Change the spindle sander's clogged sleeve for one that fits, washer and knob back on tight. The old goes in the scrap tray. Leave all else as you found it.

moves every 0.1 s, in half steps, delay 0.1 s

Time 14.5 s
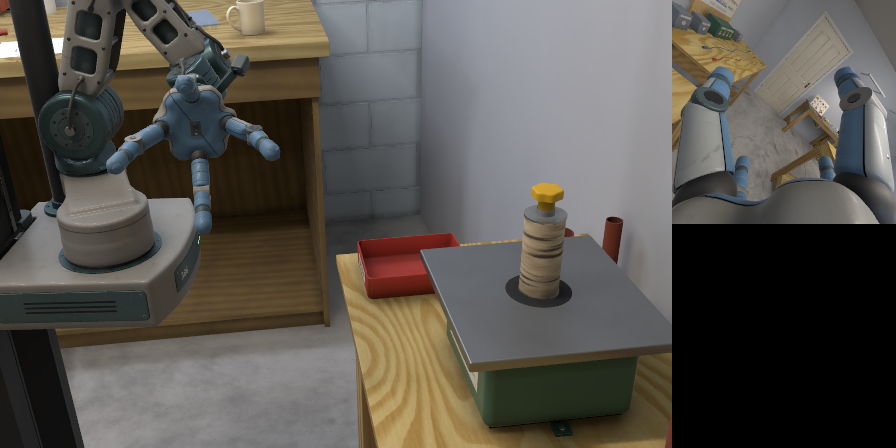C526 R455581463514507401401500486160t500407658i593500658m500593658r407500658e413530546

hold
B500500497
B500500488
B500500475
B500500462
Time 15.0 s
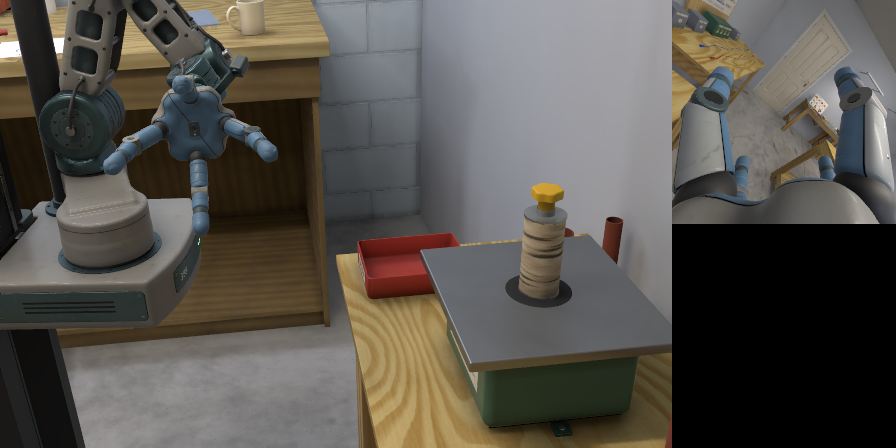C526 R453581461511507401401500489160t500407658i593500658m500593658r407500658e415530546

R500500498 B500500451
B500500443
B500500436
B500500430
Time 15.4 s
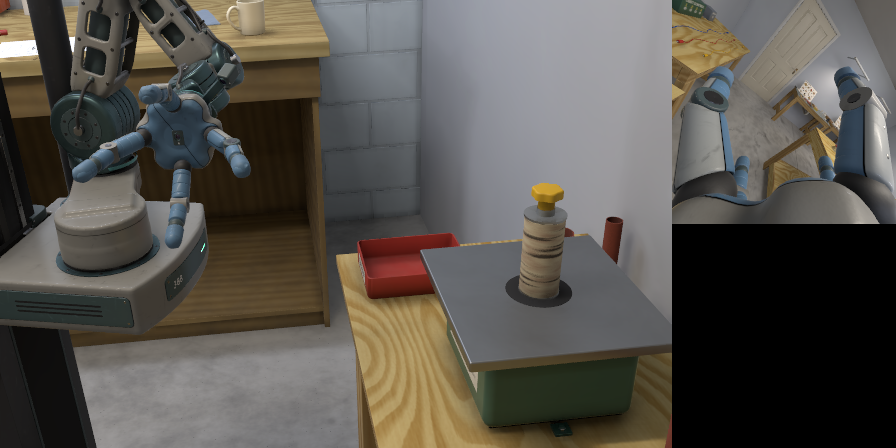C526 R444581451494507400400500506160t500407658i593500658m500593658r407500658e421530541

B500500426
B500500424
B500500425
B500500427
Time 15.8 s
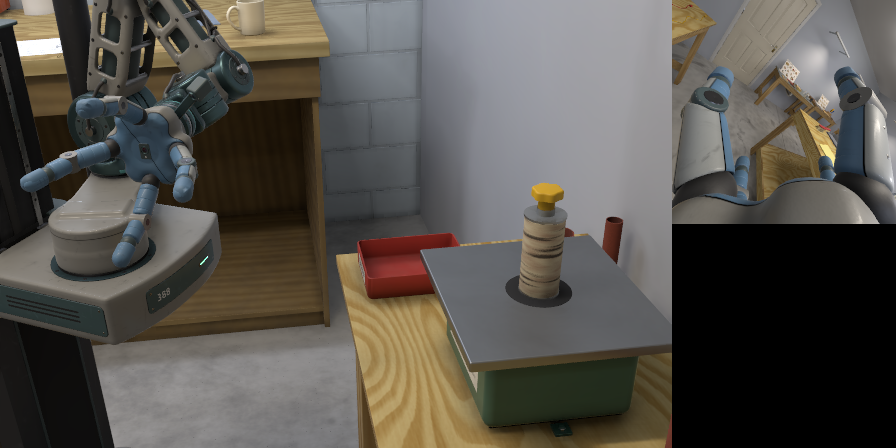C526 R430581441471507404404500529160t500407658i593500658m500593658r407500658e427530534

B500500431
B500500438
B500500446
B500500456
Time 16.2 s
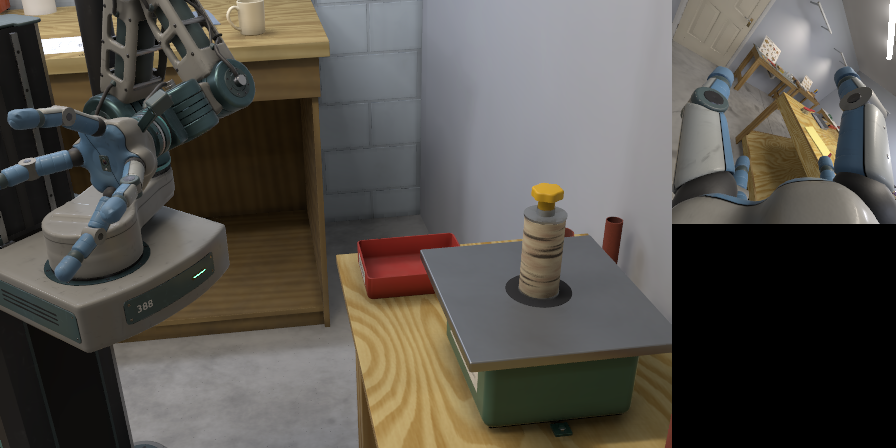C526 R415581435452507413412500548160t500407658i593500658m500593658r407500658e432530527

B500500466
B500500478
B500500490
B506500504
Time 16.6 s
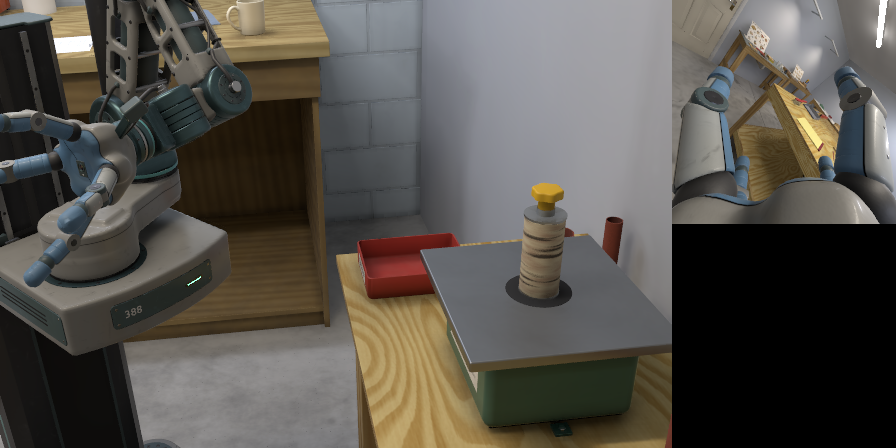C526 R411581433447507416415500553160t500407658i593500658m500593658r407500658e433530524

B519500516
B533501528
R506502497 B544502538
R504500499 B552502544
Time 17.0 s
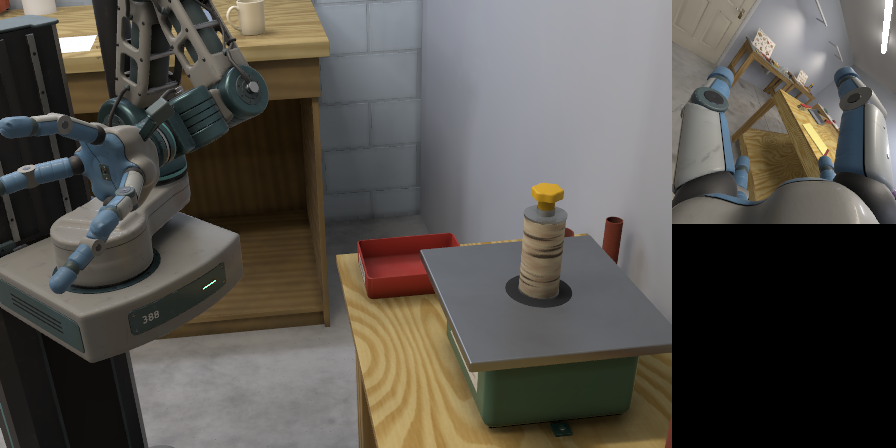C526 R426581427454507412411500546160t500407658i593500658m500593658r407500658e442530519

B557502546
B556502546
B551502542
B542502534
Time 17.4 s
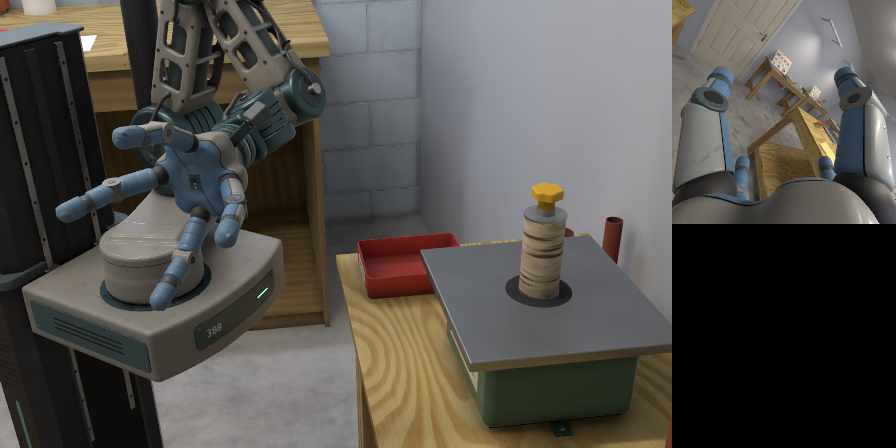C526 R457581417466507406406500534160t500407658i593500658m500593658r407500658e459530510

B529501523
B514501510
hold
hold
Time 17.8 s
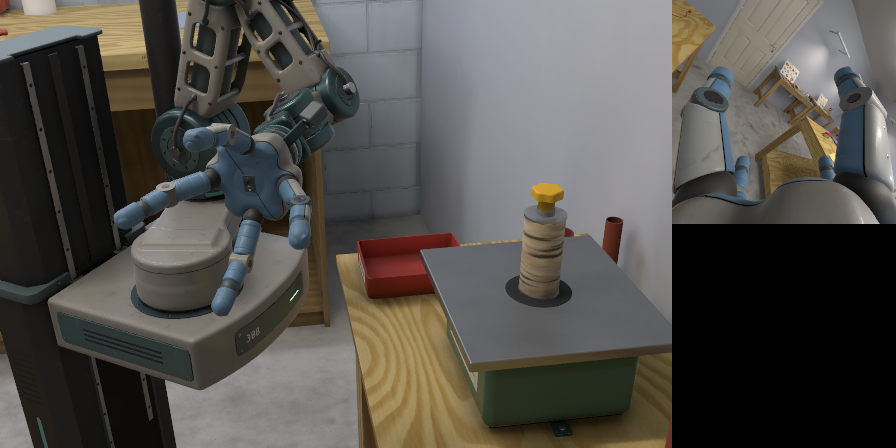C526 R467581415470507405405500530160t500407658i593500658m500593658r407500658e465530508

R498500500
hold
hold
hold
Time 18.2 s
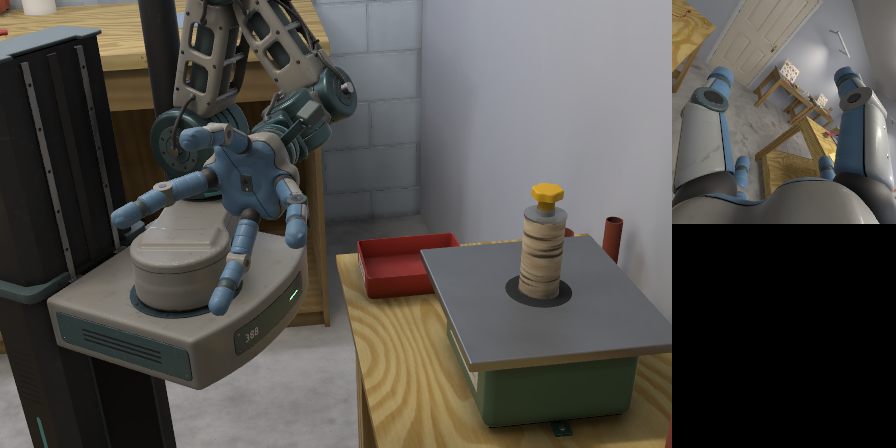C526 R466581415470507405405500530160t500407658i593500658m500593658r407500658e465530508

hold
B500500500
R504502501502500498500
R514508502505500495500
R531514506511500490500
R548520509516498486500
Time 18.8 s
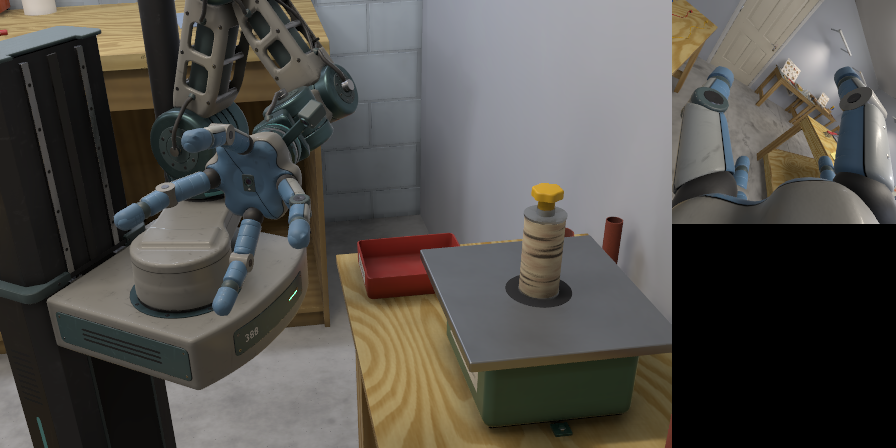C526 R470582416471512405405502530160t500407658i593500658m500593658r407500658e465530509

R565526513521496481500e500488516
R583530518527492478500e500488516
R609532525533488477500e494488515
R624528537539482476500e490492512
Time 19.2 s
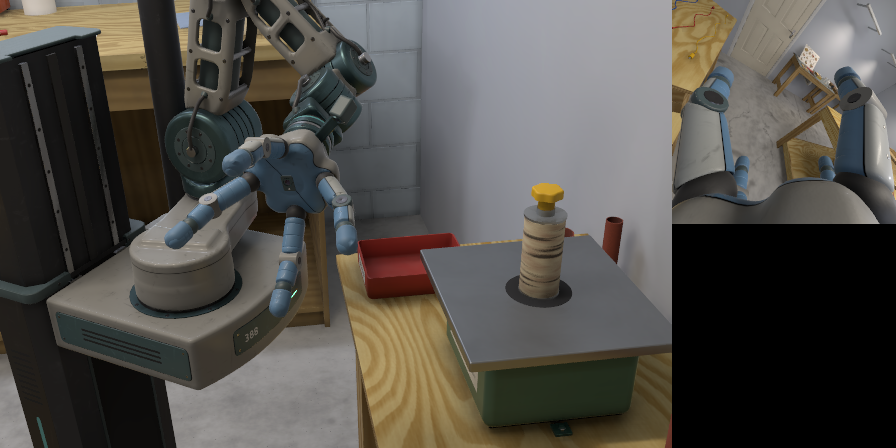C526 R485588419477530407404510527160t500407658i593500658m500593658r407500658e465528512

R640522547541474478500e485494508
R654512561545466477500e480496503
R660504572552464470500e473500496
R647494578559468461500e469504492
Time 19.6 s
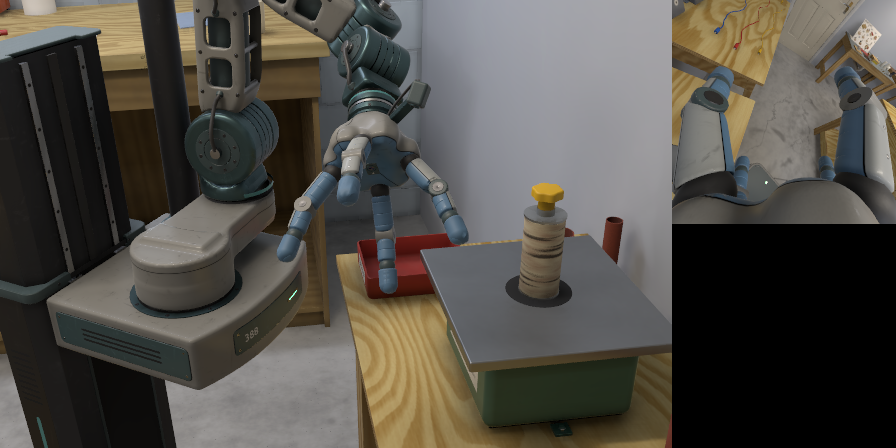C526 R520593433506564423403523511160t500407658i593500658m500593658r407500658e462527513

R620474578559474459500e465510493
R592452576553474464500e463518495
R567438573544472471500e465524497
R542434567534472481500e469526498
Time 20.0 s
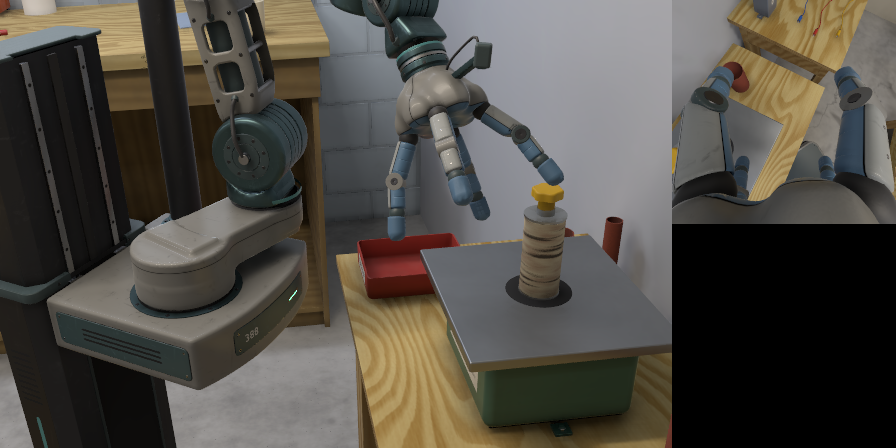C526 R542585451536582455410543506160t500407658i593500658m500593658r407500658e455530511

R518436558525474488500e475526497
R503444546517476491500e480526499
R493456533510480497500e484522500
R489470524506486499500
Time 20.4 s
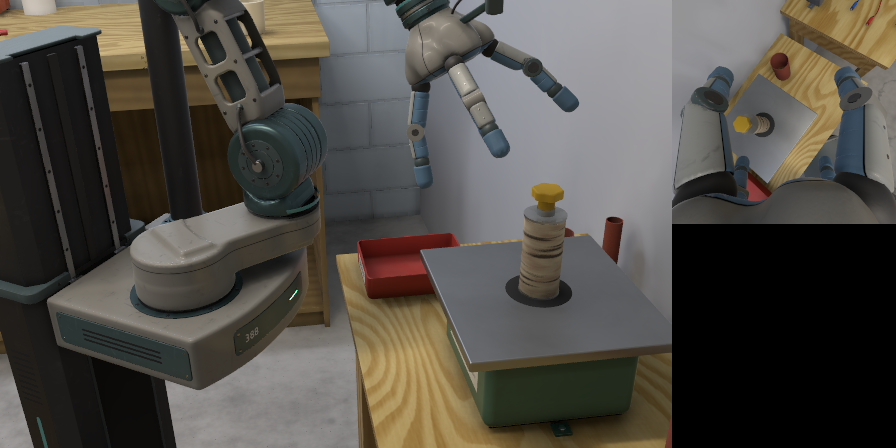C526 R544574461547583471413548497160t500407658i593500658m500593658r407500658e450535511

R492482515504492499500
R497492507502496500500
hold
hold
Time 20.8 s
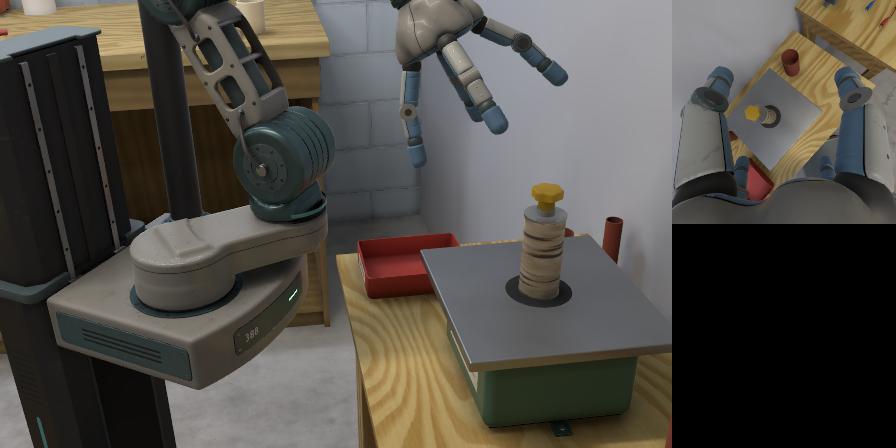C526 R543571464549584475413548493160t500407658i593500658m500593658r407500658e449537510

hold
R502502500t500501500i499500500m500499500r501500500
R515512508500494502500t500512500i488500500m500488500r512500500
R533526517501488506500
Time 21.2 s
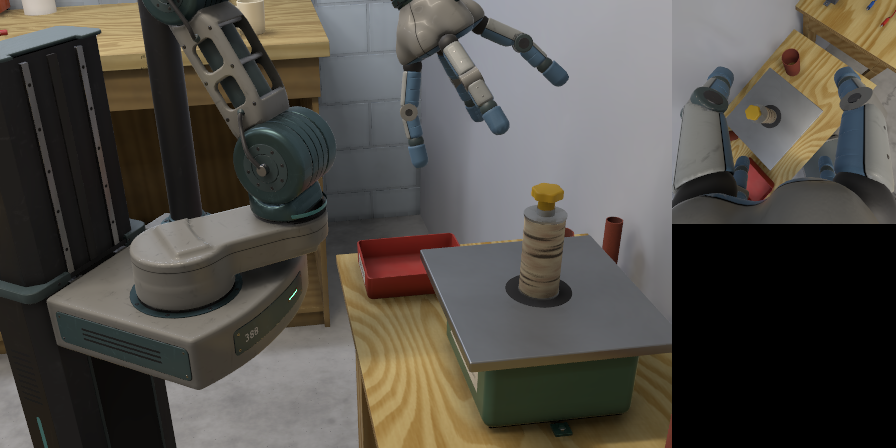C526 R545573465548585477412547490153t500414658i587500658m500587658r413500658e450536510

R552538525504482514500t500511499i489500499m500489499r511500499
R561546532505478521500t500511499i490500499m500490499r510500499
R561544530506480525500t500512500i489500500m500489500r511500500
R555536529508482529500t500513500i488500500m500488500r512500500
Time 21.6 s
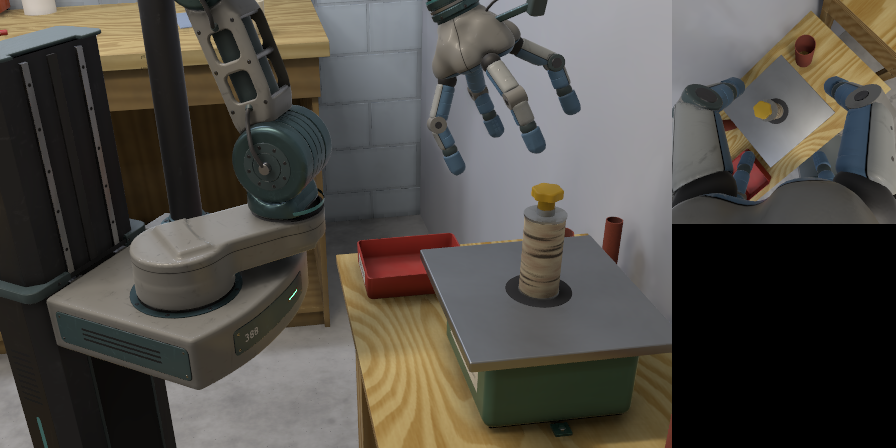C526 R556581470538591485408535480129t500427657i575500657m500575657r425500657e463529502

R546528524509484531500t500513500i488500500m500488500r512500500
R541524516509486531500t500512500i488500500m500488500r512500500
R537520515510488531500t500512500i488500500m500488500r512500500
R530518514511490533500t500512500i488500500m500488500r512500500
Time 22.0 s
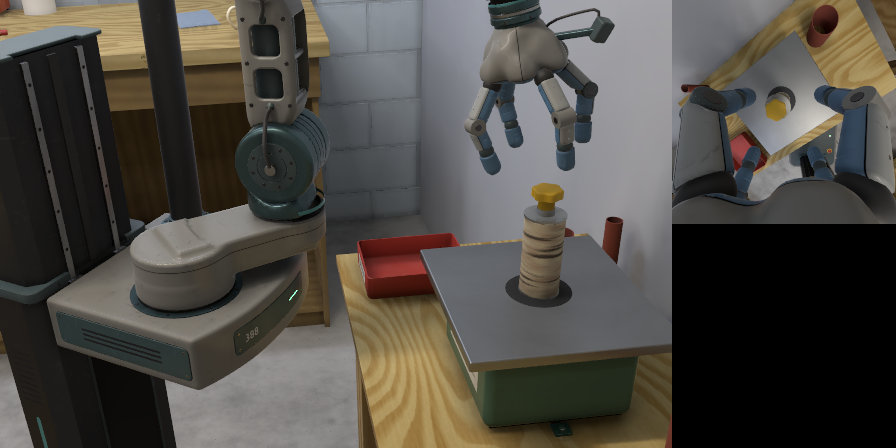C526 R564587475516599495405514472099t500443657i561500658m500561658r439500658e484527495

R523522509508492529500t500511500i488500500m500488500r512500500
R517526506507494521500t500505500i489500500m500489500r511500500
R508518503t500503500i495500500m500495500r505500500
R504508499
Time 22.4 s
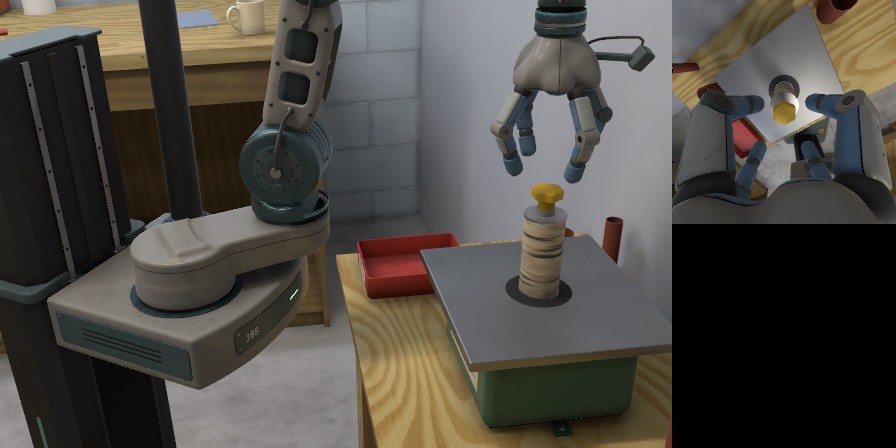C526 R568591477500600500405500468077t500452657i549500658m500548658r451500658e497529491

R500502500500500500500t500506499i493500499m500493499r507500499
Rt500501500i499500500m500499500r501500500
Rt500499500i499500500m500499500r501500500
hold
